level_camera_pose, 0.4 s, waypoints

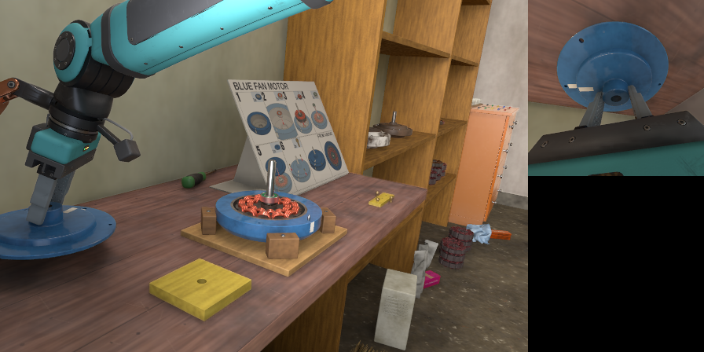R -297 219 559, -35 94 -1, 3 0 -100, 43. Camera 297, 2 26 97, 100 -7 0
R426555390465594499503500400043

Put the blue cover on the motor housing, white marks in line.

R446541399469594516454500411033
